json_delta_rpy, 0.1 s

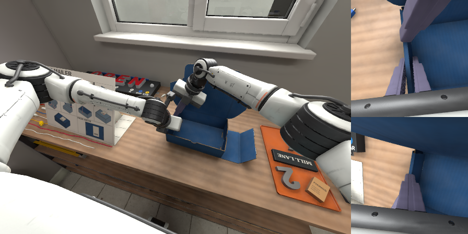R 549 156 867, 1 39 -92, -1 -92 -39, 0. L 502 162 819, 52 -1 -85, -1 -100 0, 15. Base. Camera 146 25 1276, 67 22 -71, 32 -95 0

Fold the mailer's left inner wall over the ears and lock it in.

{"left": {"position": {"x": -3.5, "y": -0.2, "z": 12.7}, "rotation": {"roll": -0.2, "pitch": -3.0, "yaw": 0.0}}}
